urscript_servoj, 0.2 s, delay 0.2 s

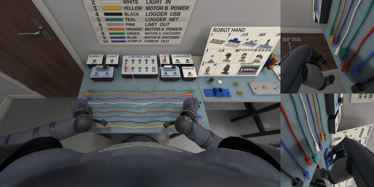R joints -13 40 -44 129 -42 -95 33, 323 -304 60, 6 -73 -68, 100 5 3, 10, tips 15 29 124, 15 65 125, 6 43 74, -10 40 66, -21 39 60. L joints 2 59 -60 130 -24 -97 55, 322 348 57, 2 68 -73, -100 0 -3, 10, tips 15 -29 124, 15 -65 125, 7 -43 74, -10 -41 66, -21 -39 59. Torso joints 776. Base. Head 0 63. Camera 113 -2 667, 45 0 -89, 0 -100 0
servoj([-0.2319, 0.6918, -0.7617, 2.2503, -0.7244, -1.6548, 0.5726]) # right
rq_move(228) # right
set_thumb([0.015, 0.029, 0.124]) # right
set_index([0.015, 0.065, 0.125]) # right
set_middle([0.006, 0.043, 0.074]) # right
set_ring([-0.010, 0.040, 0.066]) # right
set_little([-0.021, 0.039, 0.060]) # right
servoj([0.0400, 1.0274, -1.0535, 2.2773, -0.4191, -1.6978, 0.9607]) # left
rq_move(228) # left
set_thumb([0.015, -0.029, 0.124]) # left
set_index([0.015, -0.065, 0.125]) # left
set_middle([0.007, -0.043, 0.074]) # left
set_ring([-0.010, -0.041, 0.066]) # left
set_little([-0.021, -0.039, 0.059]) # left
set_torso([0.776])
set_base([0.000, 0.000, 0.0000])
set_head([-0.0005, 1.1009])

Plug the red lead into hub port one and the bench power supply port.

servoj([-0.2006, 0.5946, -0.8274, 2.0557, -0.8628, -1.6735, 0.5907]) # right
rq_move(227) # right
set_ring([-0.010, 0.040, 0.065]) # right
servoj([0.0171, 1.0552, -1.0595, 2.1915, -0.3757, -1.5135, 1.1095]) # left
set_ring([-0.010, -0.041, 0.065]) # left
set_base([0.000, 0.000, -0.0002])
